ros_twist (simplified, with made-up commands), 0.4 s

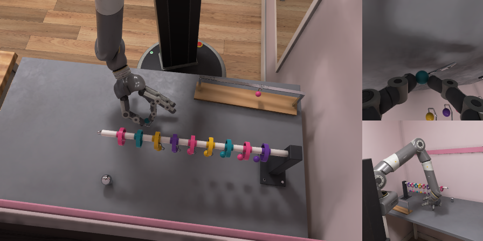R 546 -245 855, 69 24 -69, -11 97 23, 15, tips 0 -21 175, 30 109 169, 0 17 178, -30 108 169. Base. Camera 957 -191 1784, -37 7 -92, 20 98 0

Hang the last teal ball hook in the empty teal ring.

twist: {linear: {x: 0.007, y: 0.009, z: 0.016}, angular: {x: 0.75, y: 0.40, z: -0.38}}
gripper: {position: 0.001}
thumb: {thumb_x: 0.000, thumb_y: 0.000, thumb_z: 0.000}
index: {index_x: 0.000, index_y: -0.012, index_z: 0.008}
middle: {middle_x: 0.000, middle_y: 0.000, middle_z: 0.000}
ring: {ring_x: 0.000, ring_y: -0.014, ring_z: 0.009}
cmd_vel: {linear: {x: 0.000, y: 0.000}, angular: {z: 0.000}}
